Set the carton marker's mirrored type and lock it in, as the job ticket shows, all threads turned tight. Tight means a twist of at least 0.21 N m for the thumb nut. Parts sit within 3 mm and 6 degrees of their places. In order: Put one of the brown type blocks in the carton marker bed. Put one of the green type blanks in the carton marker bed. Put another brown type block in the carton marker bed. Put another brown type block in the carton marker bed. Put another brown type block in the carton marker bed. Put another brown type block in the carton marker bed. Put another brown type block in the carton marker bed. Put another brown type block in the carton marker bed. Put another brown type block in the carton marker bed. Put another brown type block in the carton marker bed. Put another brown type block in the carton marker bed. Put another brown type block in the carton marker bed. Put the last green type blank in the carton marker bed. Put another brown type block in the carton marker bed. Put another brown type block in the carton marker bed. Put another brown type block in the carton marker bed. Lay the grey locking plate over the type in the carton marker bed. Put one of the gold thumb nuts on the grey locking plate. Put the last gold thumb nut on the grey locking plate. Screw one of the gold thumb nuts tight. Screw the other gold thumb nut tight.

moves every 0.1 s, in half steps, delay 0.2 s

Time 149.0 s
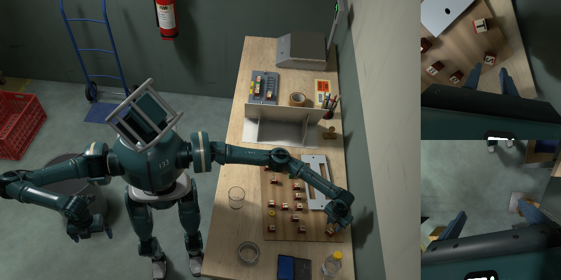C550 R385810394500600501599500511110e319767425 L626872434503600499564497423039e564808478

L501560502
L499550503
L498534501
L500516500
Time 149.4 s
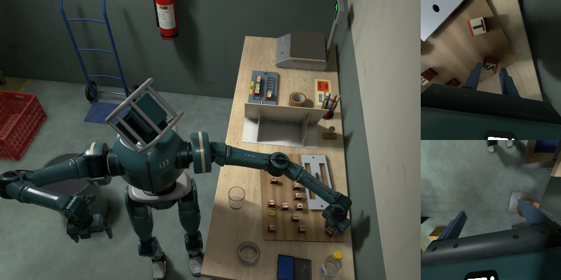C550 R385810394500600501599500511110e319767425 L626883434502600499564498423039e563812475

hold
hold
L500500500500502500461
hold
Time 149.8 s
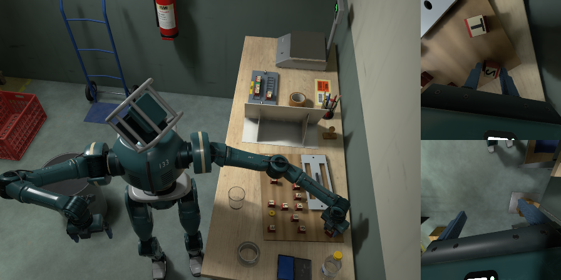C550 R385810394500600501599500511110e319767425 L626886434503600499564497423039e562814474

hold
hold
hold
hold
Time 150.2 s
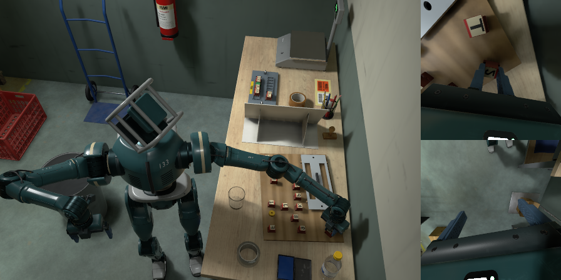C550 R385810394500600501599500511110e319767425 L626886434503600499563497422025e562814474

L500482500
L500460500
L498428501500496500500
L495406503500494500500
L484392508500484500500
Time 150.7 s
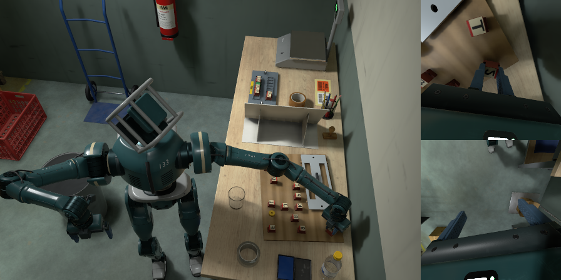C550 R385810394500600501599500511110e319767425 L626882434503600499563497422025e563812475

L473388513500474500500
L463390516499466503500
L460392518499462503500
L458394520498460501500e493456552
